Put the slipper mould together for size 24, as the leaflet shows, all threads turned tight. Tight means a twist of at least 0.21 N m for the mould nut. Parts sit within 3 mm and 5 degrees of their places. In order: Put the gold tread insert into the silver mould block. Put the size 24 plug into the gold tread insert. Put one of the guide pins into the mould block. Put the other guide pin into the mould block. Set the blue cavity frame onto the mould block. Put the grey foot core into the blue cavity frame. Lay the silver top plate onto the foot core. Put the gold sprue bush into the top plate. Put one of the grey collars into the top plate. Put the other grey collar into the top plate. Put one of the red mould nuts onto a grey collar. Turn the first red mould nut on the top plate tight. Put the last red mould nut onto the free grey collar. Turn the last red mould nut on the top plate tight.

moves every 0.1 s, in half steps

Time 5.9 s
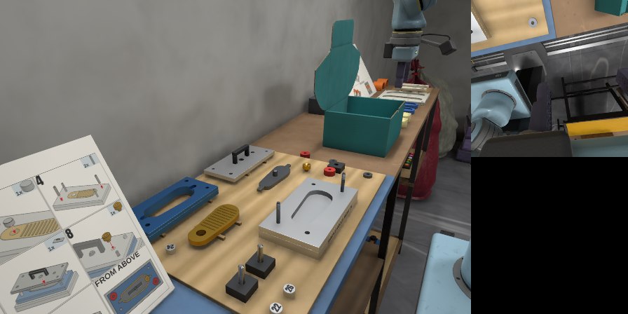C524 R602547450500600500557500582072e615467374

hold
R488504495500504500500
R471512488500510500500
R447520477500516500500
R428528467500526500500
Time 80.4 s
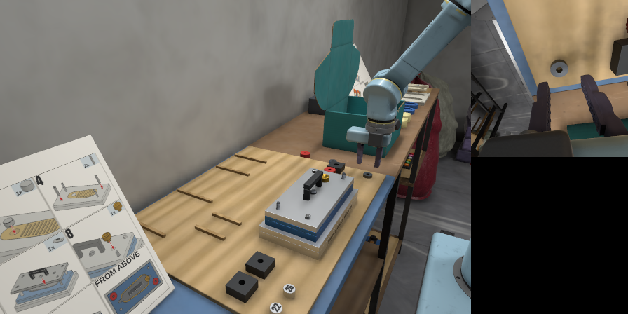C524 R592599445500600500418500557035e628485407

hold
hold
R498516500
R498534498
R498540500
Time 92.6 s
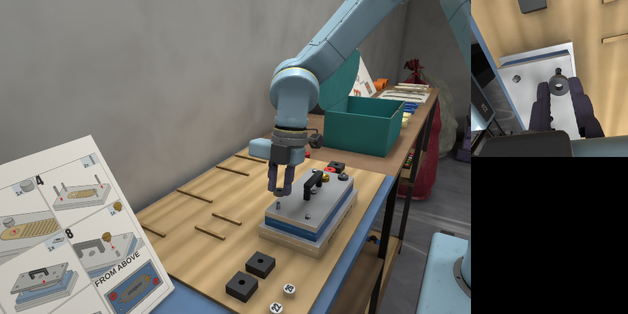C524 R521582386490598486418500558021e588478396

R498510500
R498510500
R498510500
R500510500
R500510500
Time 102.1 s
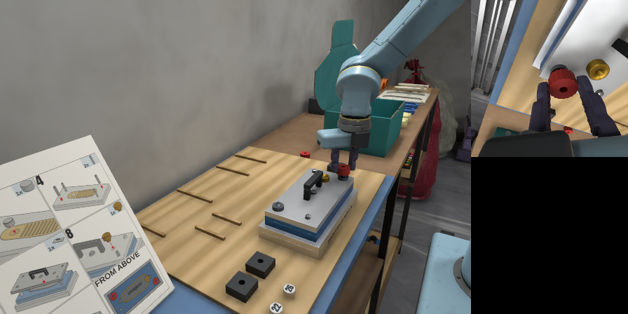C524 R563586417499600501401499487030e617476396

R501506482498614498500
R497506482500614498500
R493506482500616498500
R491506483498614500500e467492480
R491506487498614500500e471494486
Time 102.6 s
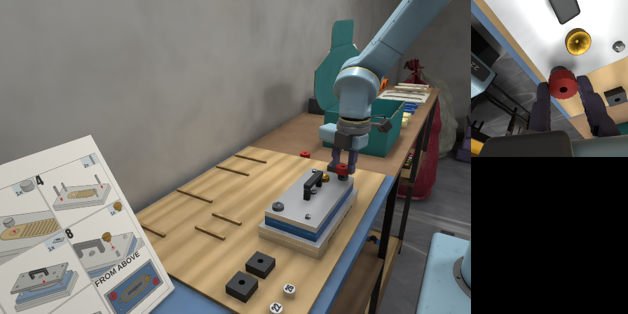C524 R562586413500600501449499586030e607471387

R489506491498616500500e469496486
R486506493498616500500e469498488
R486506497498616500500e470500492
R486506501498614500500
R488506503498616500500
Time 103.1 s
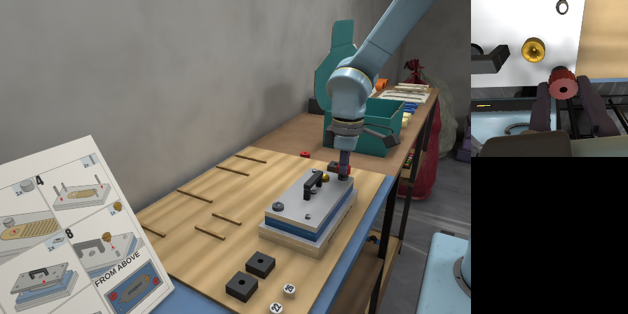C524 R558586413500600501551500586030e599470383

R488506505498616500500
R490506507498616500500
R491506509498616500500
R493504516500616502500
R497500514500614502500
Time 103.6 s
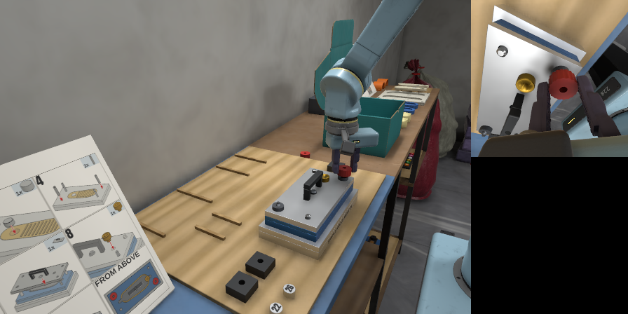C524 R557587416500600500600500496030e593471381

R501500514500614500500
R503500512500614500500e488500497
R505500510500614500500
R509500509500614500500
R510500507500612500500
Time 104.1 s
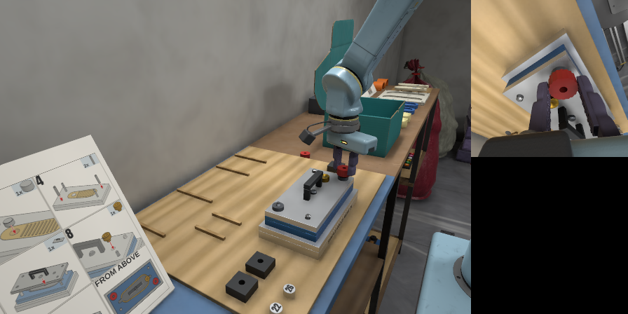C524 R558587419500600500554500416030e589470379

R512500503500614500500
R512500501500610500500
R506500498500572500500
R500500498500528500500
hold
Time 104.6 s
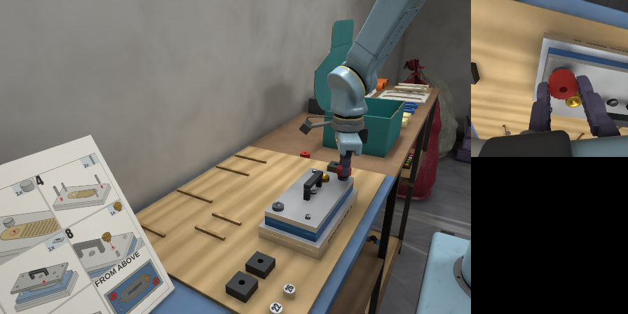C524 R561587420500600500482500402030e586470377

hold
R490498503500450500511
R484496507500402500500
R482496501500384500500
R484498493500384500500e519502515
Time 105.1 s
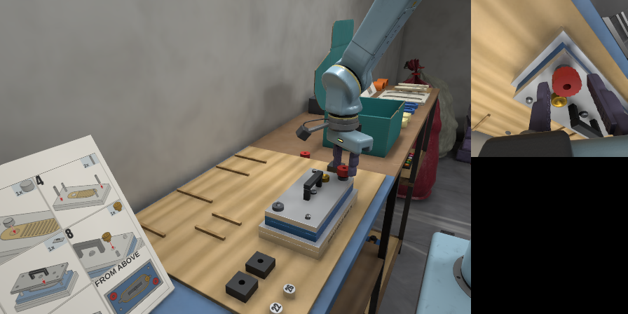C524 R558586420500600500547500412041e587471378

R485500487500382500500
R489500487500384500500
R491500483500384500500
R495502482500386500500
R499502480500384500500
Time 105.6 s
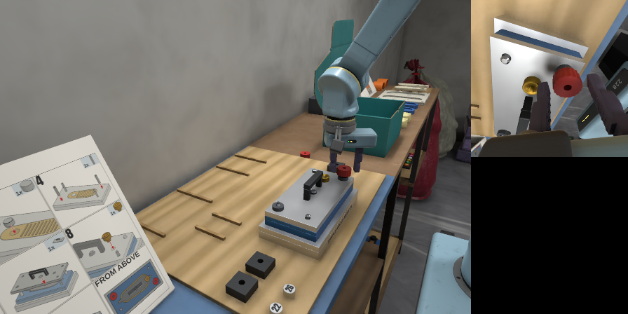C524 R555586416500600500600500501041e592471381

R503500480500384500500
R509498483500384500500
R513500485500384500500e528498508
R513500489500388500500
R515500491500390500500
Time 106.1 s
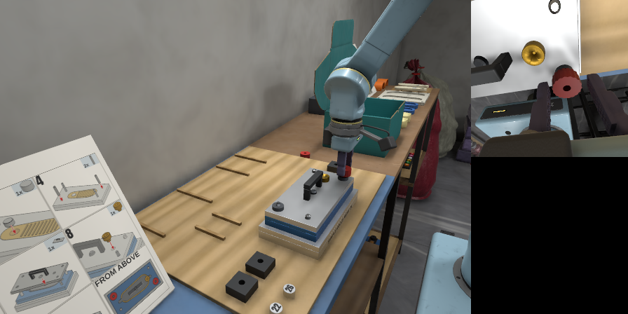C524 R558586412500600500547500588041e598470382

R516500493500390500500
R518500497500390500500
R520502501500390500500
R518500505500390500500e535506520
R515500509500390500500
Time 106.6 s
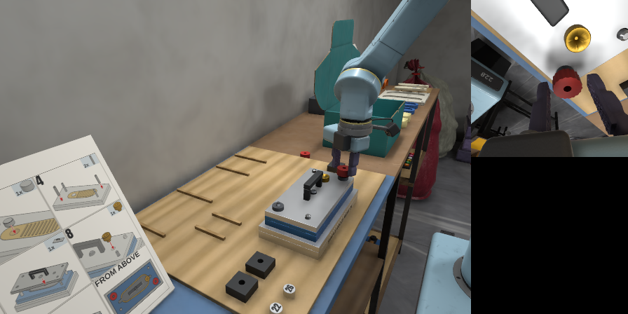C524 R562586412500600500448500585041e605471385

R515500513500390500500
R509500515498390500500
R503500518498388500494
R499500516500416500500
R498500506500462500489
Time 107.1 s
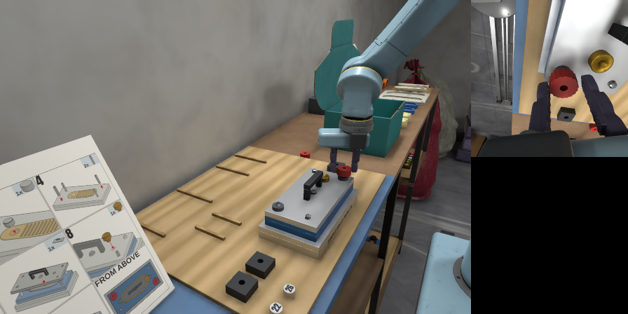C524 R564586415500600500401500513033e614474393

R496500496500520500500
R495502490500576500500
R493502488500608500492
R489502487500618500500
R487502489500616500500e469492476
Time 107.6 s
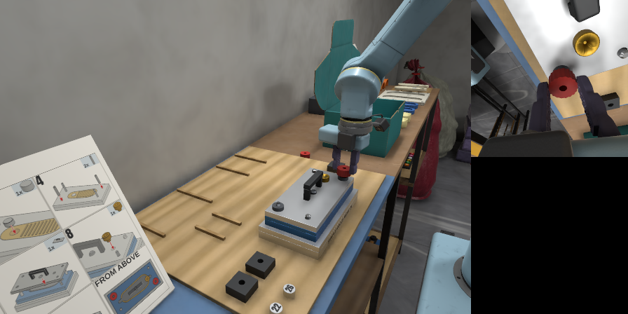C524 R563586413500600500439500579030e607472388

R486502493500614500500e471494482
R484500495500614500500e471494484
R484500499500612500500e471496486
R484500501500612500500e473498486
R486500505500614500500e473500488
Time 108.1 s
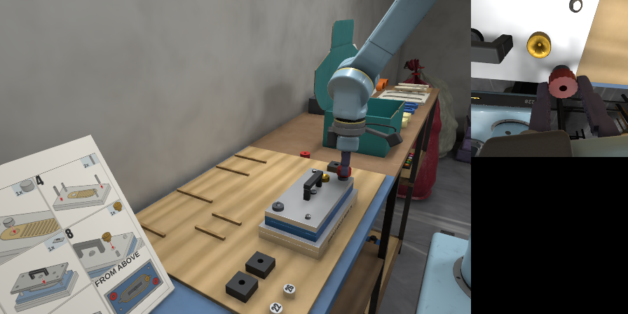C524 R559586412500600500539500592030e600470383

R486500507500614500500e474500492
R489500511500614498500e476500494
R491500513500616500500
R493500514500616500500
R497500516500616500500
